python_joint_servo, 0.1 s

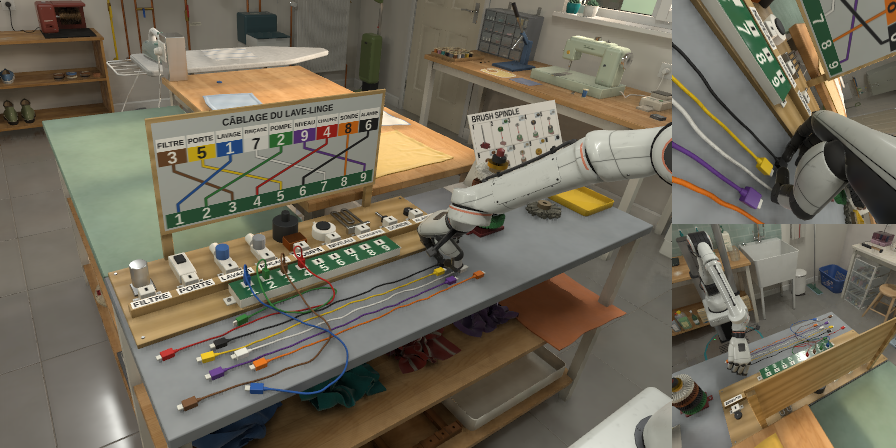R joints -7 23 109 -71 34 44, 681 -39 3, -7 -42 -90, 100 -6 -5, 1, tips 24 49 154, 26 82 156, 9 62 100, -14 57 90, -30 57 81. Torso joints 401. Base. Camera -19 811 727, 70 -50 -51, -55 -83 6
arm.servo_j([-0.114, 0.408, 1.894, -1.245, 0.595, 0.762])
arm.gripper.move(0.001)
arm.move_thumb(0.024, 0.049, 0.154)
arm.move_index(0.026, 0.082, 0.156)
arm.move_middle(0.009, 0.062, 0.100)
arm.move_ring(-0.014, 0.057, 0.090)
arm.move_little(-0.030, 0.057, 0.081)
torso.move(0.401)
base.move(0.000, 0.000, 0.000)

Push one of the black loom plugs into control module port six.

arm.gripper.move(0.000)
arm.move_thumb(0.025, 0.055, 0.152)
arm.move_index(0.027, 0.076, 0.154)
arm.move_middle(0.009, 0.062, 0.097)
arm.move_ring(-0.014, 0.057, 0.086)
arm.move_little(-0.029, 0.057, 0.078)
